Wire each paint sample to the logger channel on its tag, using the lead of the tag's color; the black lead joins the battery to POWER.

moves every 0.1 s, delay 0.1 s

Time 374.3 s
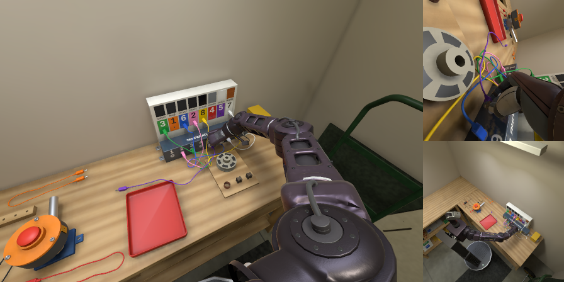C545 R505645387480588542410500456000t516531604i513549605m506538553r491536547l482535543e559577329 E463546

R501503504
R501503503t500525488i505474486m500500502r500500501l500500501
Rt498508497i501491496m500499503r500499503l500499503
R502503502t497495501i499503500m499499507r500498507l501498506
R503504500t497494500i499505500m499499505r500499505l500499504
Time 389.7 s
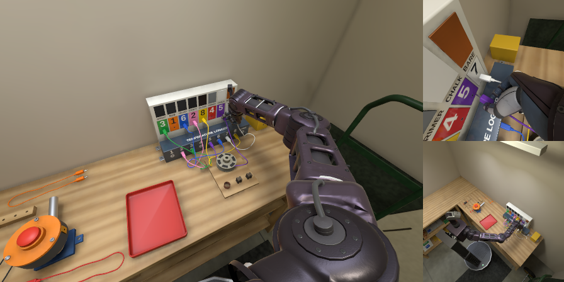C545 R520623410438570535578550538002t516528604i513549605m506538553r492536547l481535542e564571329 E463546

R501502502t499508498
hold
R501502502501498500500
R502503503502494501500
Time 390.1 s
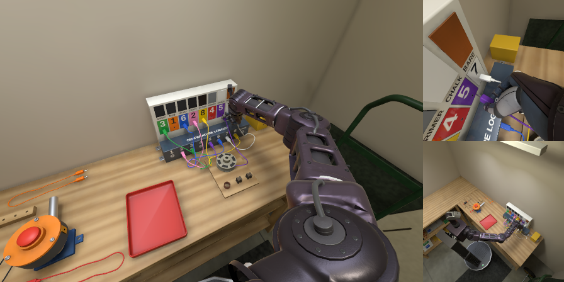C545 R520623410438570535578550538002t515528604i513549605m506538553r492536547l481535542e564571329 E463546

R502503503503490502500
R502503503503489502500
R502503503502492502500
R502503503501496501500
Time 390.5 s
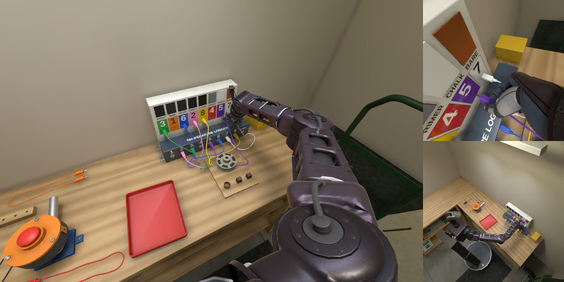C545 R520624410433568531572549549002t515528604i513549605m506538553r492536547l481535542e566571328 E463546

hold
hold
hold
hold
R501502504499498500500
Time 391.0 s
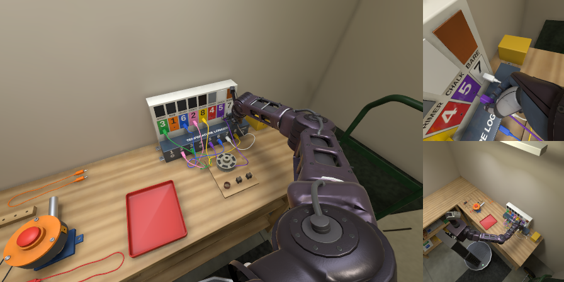C545 R520624410432567529570549552002t515528604i513549605m506538553r492536547l481535542e567571328 E463546

R501501506498498500500
R501501506
R500502506
R500502506
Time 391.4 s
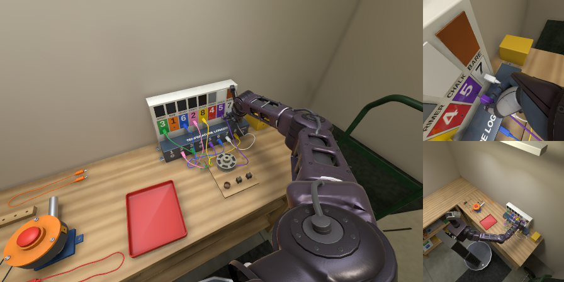C545 R520624411431567527569550552002t515528604i513549605m506538553r492536547l481535542e565571329 E463546

R499502506t499508498i501492498
R500502505
R500502505
hold
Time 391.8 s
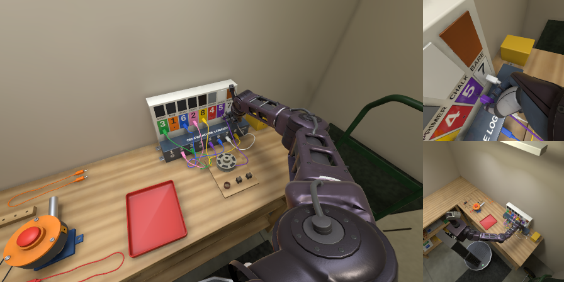C545 R519624412431567527569550552002t514529604i513550606m506538553r492536547l481535542e564572329 E463546

hold
hold
R497501508t500512496i503486495l501500501
R494501512t500515494i503483493
R492500512t501517493i503481492
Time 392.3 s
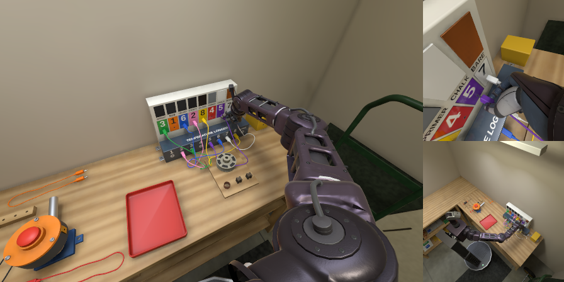C545 R519624413431567527569550552002t514529604i513550606m506538553r492536547l482535543e562572330 E463546

R493501510t504520491i504478490
R495501507500499500500t504524489i503474487
Rt505527487i502471484
Rt507529485i506469482
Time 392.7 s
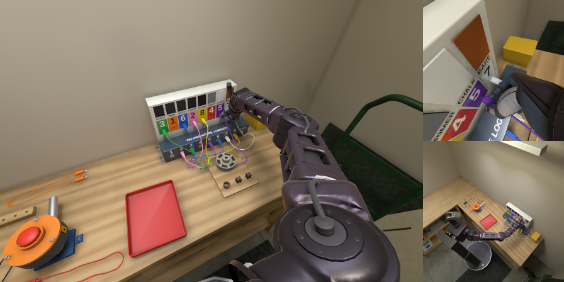C545 R517623415432568527570550552001t511529604i514550606m506538553r492536547l482535543e558572331 E463546

Rt507532482i507467479
hold
hold
R498502505t507531483
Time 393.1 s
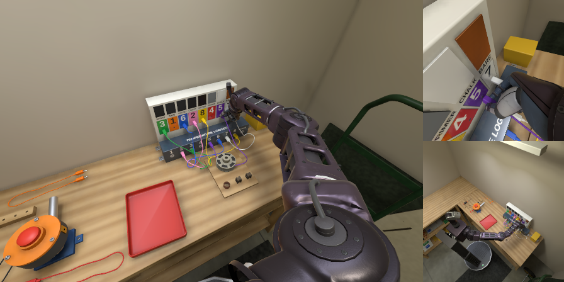C545 R517623415432568527570549552001t512530604i513550605m506538553r492536547l482535543e558572331 E463546

R500502505
R501503504
hold
hold
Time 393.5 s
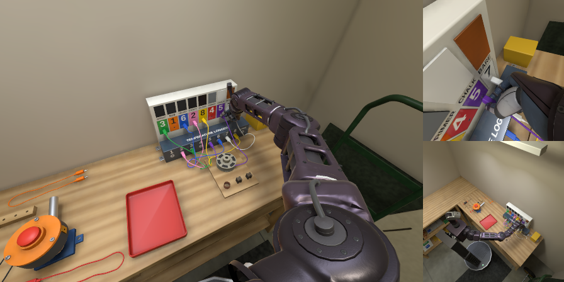C545 R517623415432568527570549552001t512530604i513549605m506538553r492536547l482535543e559572331 E463546

R500502504
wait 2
R501502503t503517493i503482492
Rt499500500i500499500
R501502503t500498500i498502500
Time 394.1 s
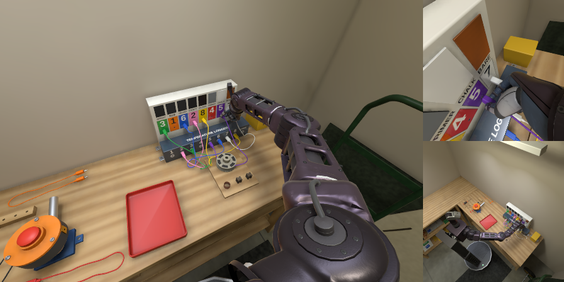C545 R518623415432568527570549552001t513530604i515550606m506538553r492536547l482535543e559572331 E463546

Rt500496500i496503499
R502503499i499503499
R504503495i499502500
R506504493i499501500
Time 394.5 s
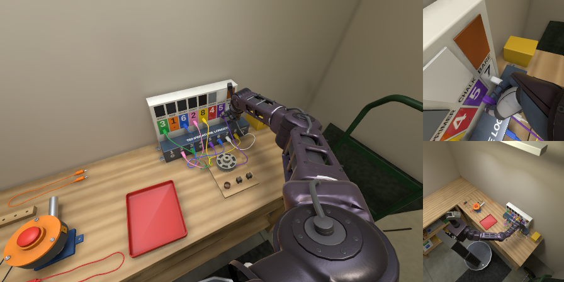C545 R518623414431568527569549552007t513526604i513553605m506538553r492536547l482535543e561572330 E463546

R506503493t500499500m500499504r500500501l500499501
R504503496m500499503r500498505l501498503
Rm500499506r500499504l500498504
Rt500499501m500500504
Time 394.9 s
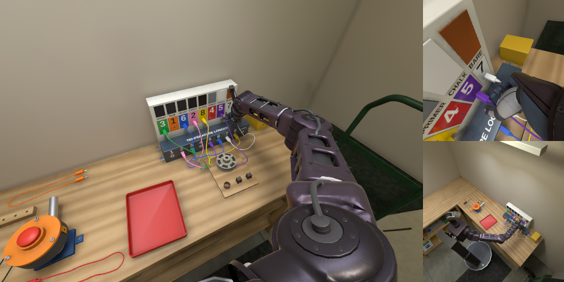C545 R519624410431568527569549552008t513525604i513555605m506537555r492535549l482534544e565572329 E463546

Rr500500502
Rm500500502l500500501
Rr500500502l500500501
Rt500506500i500495500m499500503r500499503l500500503
hold
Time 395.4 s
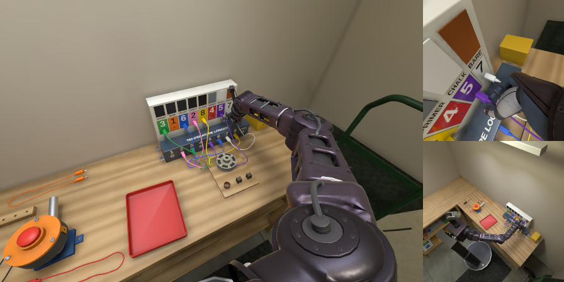C545 R519624410431568527569549552008t512524605i513554605m506536560r492534553l482533548e565572329 E463546

Rt500506500i500495500
Rt500506500i501495500
R501501502t500505500i501495500
Ri500498500
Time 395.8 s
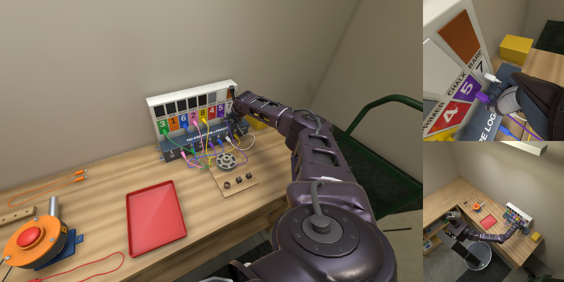C545 R519624410431568527569549552000t512531605i513549606m505536562r492533556l482533550e565572328 E463546

Rt501506498i501494498m500500499r500500499l501500499
Rt501510496i502489496m500500497r500500498l501500498
Rt501510496i502489496r500500497
R501502503m500500497l500500498
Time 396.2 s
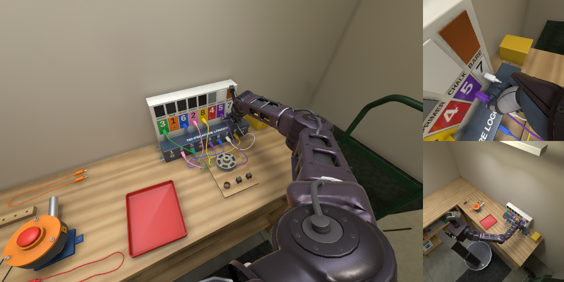C545 R519623410431568527569549552000t513533605i514548606m505536560r492533554l482533549e566571328 E463546

Rm500500497r500500498l500500498
Rr500500498
Rm500500497r500500498l500500498
hold
R500502504m500500498r500500498l500501498
R497502507
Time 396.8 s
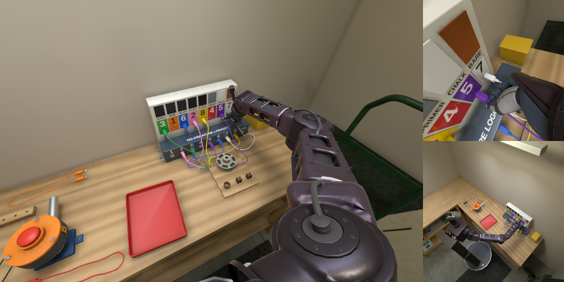C545 R519623410431568527569549552000t513533604i513548606m505537556r492533551l482533546e566571328 E463546

R494501510t501511497i502489497m500501498r500501498l500501498
R491501511t501513496i502487496
R490501512t502514495i503485495l500501499
R491502512t502516494i503483493m500500499r499501499l500501499
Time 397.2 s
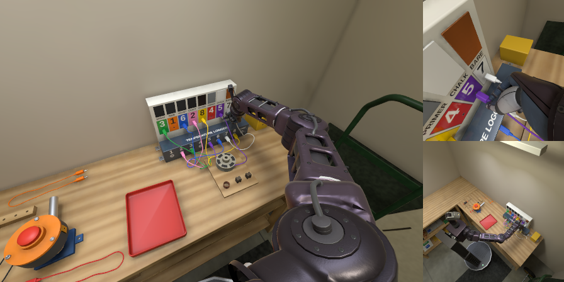C545 R518623412432568527570549552000t512533605i513548606m505538554r492534548l482534544e562572330 E463546

Rt503518493i504481492
Rt503519492i504479491
Rr500501499
hold
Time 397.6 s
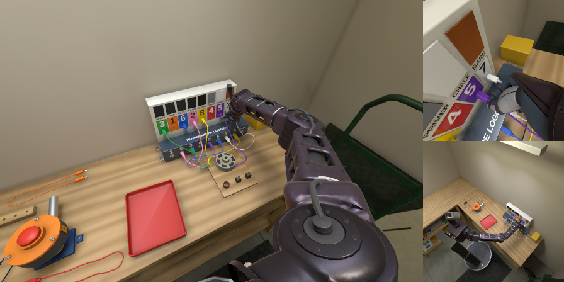C545 R517623413432569527570549551000t512534604i513548606m505538553r492535547l482535543e561572331 E463546

hold
R490501511
R487500513
R487500513
R488501512
R494501508
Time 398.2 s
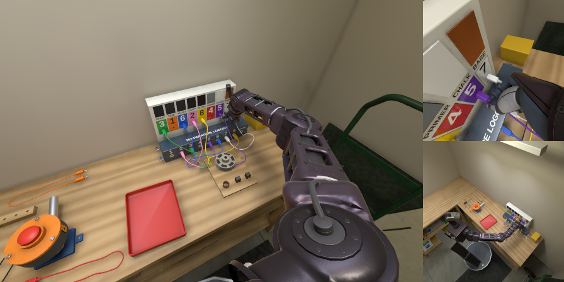C545 R517623413433569526571549551000t511534604i513548606m505538553r492536547l482535543e558573332 E463546

R499502505
R501502503
R501502503
hold
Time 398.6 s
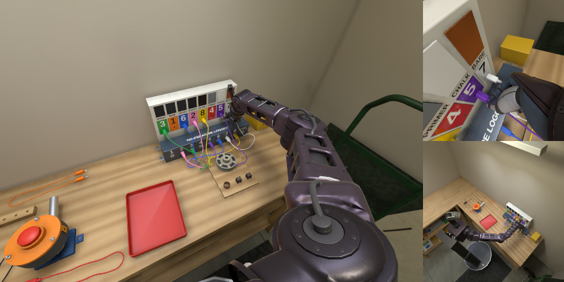C545 R518623412432568527570549552000t512534604i513548606m505538553r492536547l482535543e563572330 E463546

hold
Ri504480491r500501500
Rt501511495i502486494m500500502r500500501l500500501
Rt500498499i500499498m500499506r500499505l500499503
Rt500489500i499508499m500499505l501497505
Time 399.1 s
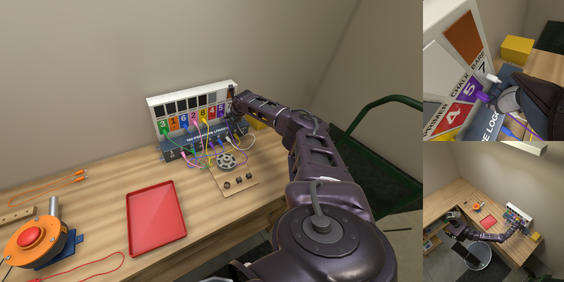C545 R519624412432568527570549552000t513534604i513548606m505538553r492536547l482535543e564572329 E463546

Rt500488500i499510499m500499506r500499506l501498505
Rt500489500i499509500m500500505r500499504
Rt500495500m500500503l500500502
Rt500499500i500501500
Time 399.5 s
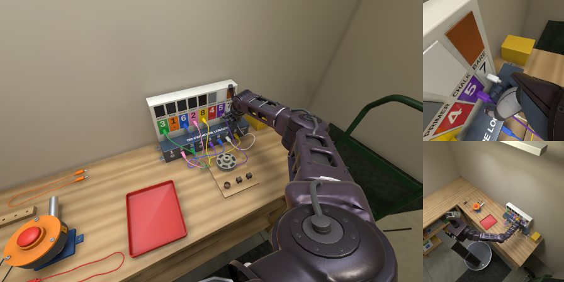C545 R518623412431568527569549552011t512523604i512557605m505536561r492534554l482533549e564572329 E463546

Ri500499500r500500501l500500501
hold
R503501501
R510494498
R518487493
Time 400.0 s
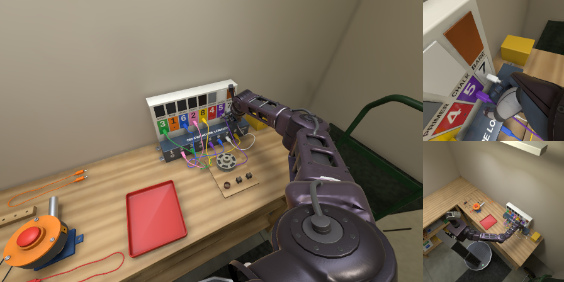C545 R519623411431568527569549552013t513521604i513557605m505536562r492534555l482533550e564572329 E463546

R523485483
R524488473
R525492464
R523495459
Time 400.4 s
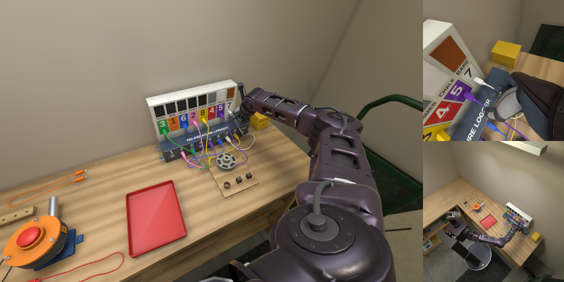C545 R528617402432568527570549552013t513521604i513557605m505536562r492534555l482533550e576567324 E463546

R519498464
R515499473
R509501486
hold
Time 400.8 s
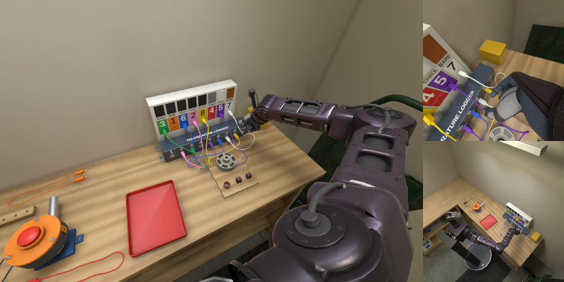C545 R535615389432568527570549552013t513521604i513557605m505536562r492534555l482533550e590558316 E463546

hold
hold
hold
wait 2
R501502503
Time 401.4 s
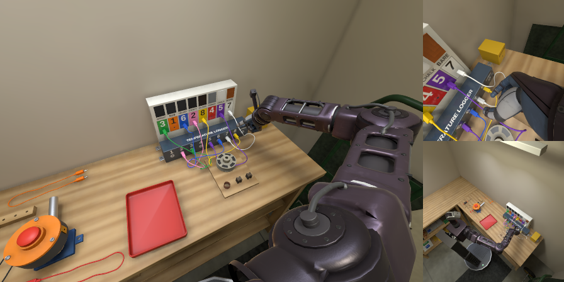C545 R535615388431568527569550552013t513521604i513557605m505536562r492534555l482533550e591557315 E463546

hold
hold
hold
hold
B501505500
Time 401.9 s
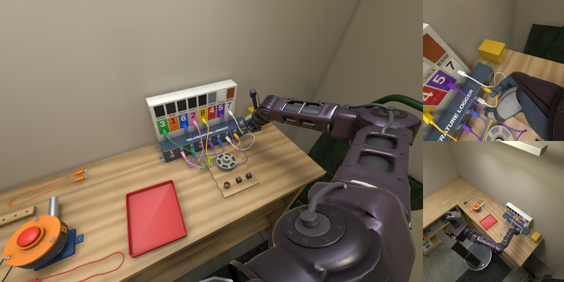C545 R535615388431568527569550552013t513521604i513557605m505536562r492534555l482533550e591557315 E463546

B502513500
R500502501 B504523500
B506532500
B508540500
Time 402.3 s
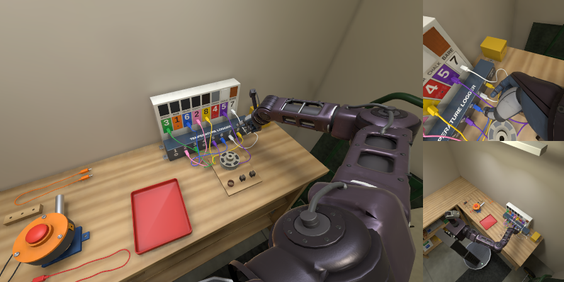C545 R534615388431567527569550552013t513521604i513557605m505536562r492534555l482533550e591557315 E463546

B509546500
B510553500
B510557500
B511562500
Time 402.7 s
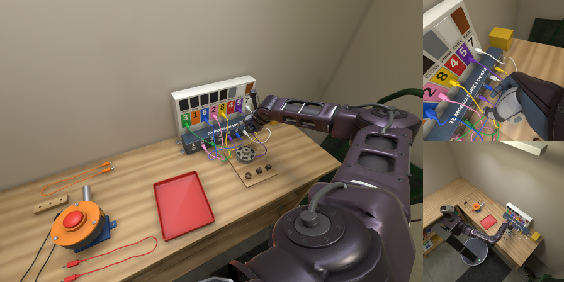C545 R534615388431568527569550552013t513521604i513557605m505536562r492534555l482533550e593557316 E463546

B512564499
B513567500
B512566500
B511565500
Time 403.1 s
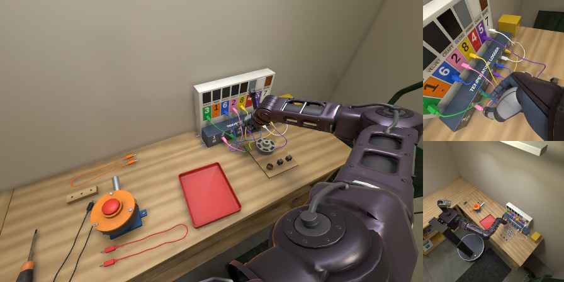C546 R531615384431567526569550552013t513521604i513557605m505536562r492534555l482533550e589555310 E463546

B511563500
B511559500
B510555500
B509548500
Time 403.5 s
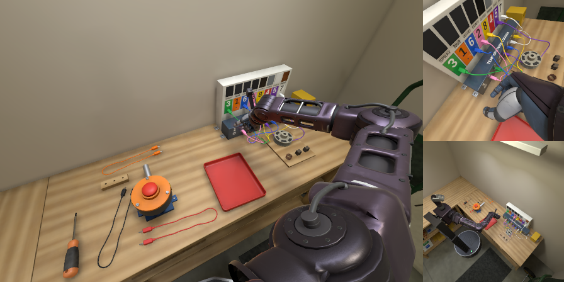C546 R530615385431568526569550552013t513521604i513557605m505536562r492534555l482533550e589556312 E463546

B508540500
B506533500
B504525500
B503516500
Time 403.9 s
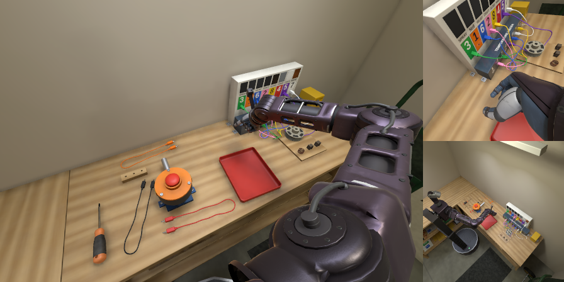C546 R530615385431568526569550552013t513521604i513557605m505536562r492534555l482533550e587556311 E463546

hold
hold
R501500500
hold
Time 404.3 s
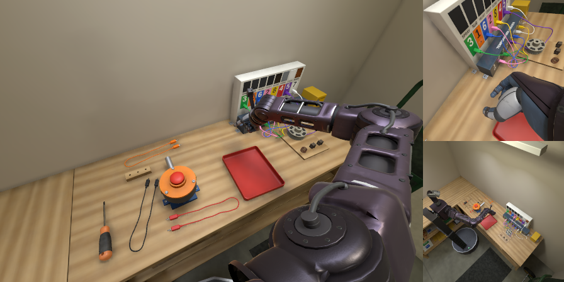C546 R530615385431568526569550552013t513521604i513557605m505536562r492534555l482533550e585556310 E463546

hold
hold
hold
hold
